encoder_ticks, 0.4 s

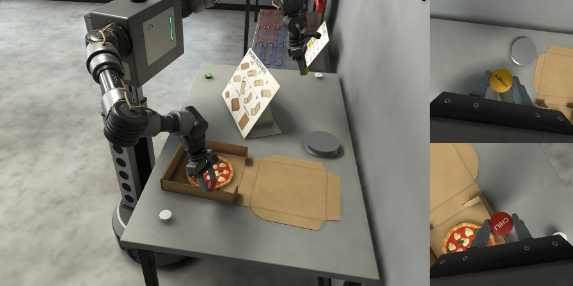R joints 79 46 -108 113 -61 -36 -22, 495 -308 105, 33 -4 -94, -11 -99 0, 46. L joints 107 38 -111 90 -69 -4 -31, 646 324 309, 34 4 -94, 13 -99 0, 46. Torso joints 845. Base. Camera 909 -1116 1022, -34 70 -62, 90 43 0
2941,2575,824,3336,1351,1643,1794,46,3264,2478,788,3073,1262,2002,1697,46,845,0,0,2048

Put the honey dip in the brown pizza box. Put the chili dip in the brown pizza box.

2948,2480,839,3242,1346,1679,1786,42,3308,2322,770,3101,1232,2028,1927,42,845,0,0,2048
